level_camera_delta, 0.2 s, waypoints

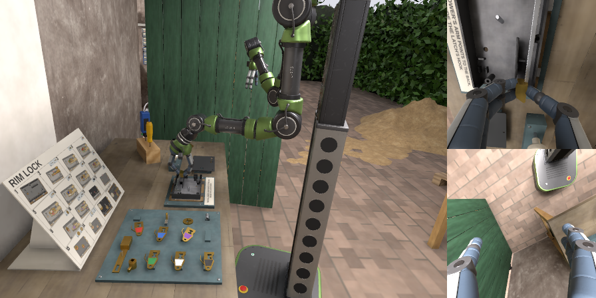R 190 289 1786, 0 100 0, -40 0 -92, 126, tips 0 -75 146, 12 74 147, -12 74 147. L -146 567 1140, 2 100 8, -100 3 -1, 12, tips 0 14 144, 12 -14 146, -12 -15 146. Base. Camera 616, 2 37 93, 100 -6 0

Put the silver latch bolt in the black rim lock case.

R500500500i500500500m500500500 L500500500501500500501t500502500i500499500m500499500 B500500500
